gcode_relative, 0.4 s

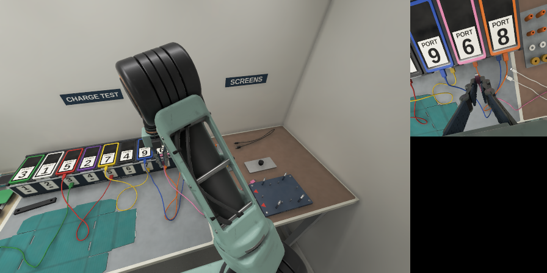R 519 179 131, -2 -1 -100, 1 -100 1, 11. Base. Camera 3 115 698, 73 -19 -65, -25 -97 0

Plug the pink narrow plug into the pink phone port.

G91 G1 X12.1 Y0.8 Z-9.4 A0.0 B0.0 C0.0 S0.4
